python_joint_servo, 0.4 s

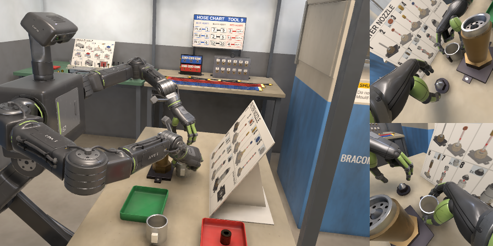R joints 83 32 -90 93 88 -37 44, 515 35 48, -26 51 -82, 89 45 0, 55, tips 15 12 124, 24 81 125, 6 81 126, -10 40 66, -21 39 60. L joints 107 56 -108 114 78 -50 34, 491 176 83, 0 -1 -100, -86 51 -1, 59, tips 15 -10 124, 24 -84 125, 6 -84 125, -10 -40 66, -21 -39 60. Torso joints 350. Base. Camera 581 -942 572, -7 94 -35, 99 10 6
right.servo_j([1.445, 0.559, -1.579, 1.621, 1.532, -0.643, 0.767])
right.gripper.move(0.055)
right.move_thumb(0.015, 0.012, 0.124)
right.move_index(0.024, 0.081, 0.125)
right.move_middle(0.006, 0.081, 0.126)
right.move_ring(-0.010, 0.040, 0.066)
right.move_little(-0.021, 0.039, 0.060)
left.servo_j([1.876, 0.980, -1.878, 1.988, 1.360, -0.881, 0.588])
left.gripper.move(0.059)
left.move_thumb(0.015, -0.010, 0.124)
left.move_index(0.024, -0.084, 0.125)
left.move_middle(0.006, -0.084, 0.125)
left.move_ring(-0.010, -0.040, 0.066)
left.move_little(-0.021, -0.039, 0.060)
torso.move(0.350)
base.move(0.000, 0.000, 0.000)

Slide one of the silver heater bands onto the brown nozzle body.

right.servo_j([1.442, 0.561, -1.573, 1.617, 1.553, -0.649, 0.737])
right.gripper.move(0.036)
right.move_thumb(0.016, 0.035, 0.120)
right.move_index(0.023, 0.070, 0.124)
right.move_middle(0.006, 0.069, 0.123)
right.move_ring(-0.010, 0.040, 0.064)
right.move_little(-0.021, 0.039, 0.058)
